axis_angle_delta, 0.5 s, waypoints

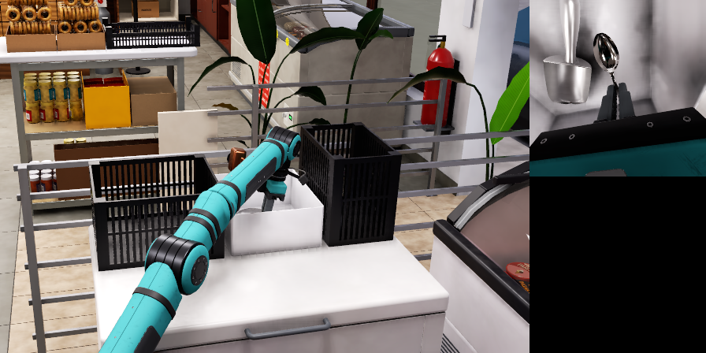R 1069 82 859, -15 14 -98, -70 -71 0, 6. Camera -586 -835 1756, 81 45 -38, 50 -87 3

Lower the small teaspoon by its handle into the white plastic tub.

position: 0.5 -0.2 -1.6; rotation: -0.45 -0.34 -0.83 0.2; gripper: 0.5
